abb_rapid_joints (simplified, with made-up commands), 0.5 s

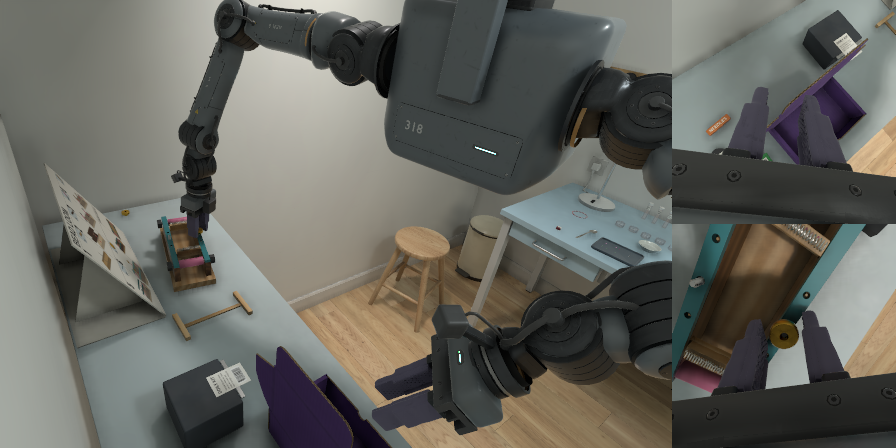R joints -10 95 -57 94 -21 -4 -15, 175 -642 90, 3 -10 -99, -95 -30 0, 34. L joints 35 62 -41 126 -57 -11 -106, 446 150 349, 35 -61 -71, -86 -50 0, 30. Torso joints 722. Base. Camera 745 262 765, -69 -50 -52, -64 76 10
T_ROB_R: MoveAbsJ [-10.0,95.3,-57.4,94.0,-20.8,-4.1,-15.2], v10, fine, tool0;
T_ROB_R: g_MoveTo 33.6;
T_ROB_L: MoveAbsJ [35.1,61.8,-40.8,126.5,-56.5,-11.0,-106.3], v10, fine, tool0;
T_ROB_L: g_MoveTo 29.5;
Set_torso [721.8];
Set_base [0.0,0.0,0.0];

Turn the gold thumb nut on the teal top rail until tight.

T_ROB_R: MoveAbsJ [-10.8,94.2,-54.8,89.7,-24.4,4.6,-45.3], v40, fine, tool0;
